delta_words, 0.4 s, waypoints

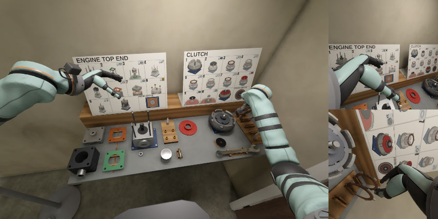R 456 459 496, 58 81 8, -6 -5 100, 10, tips 13 24 105, 13 56 106, 6 37 62. L -153 251 355, 76 62 17, 18 4 -98, 81, tips 13 10 103, 18 -89 104, 3 -89 105. Base. Camera 1447, 1 71 70, 100 -1 0

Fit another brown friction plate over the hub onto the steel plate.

R right 29 down 45 away 8 tipaway 2 cw 5 tipleft 6 open 1t500502500i500498500m500500500 L right 0 B500500500
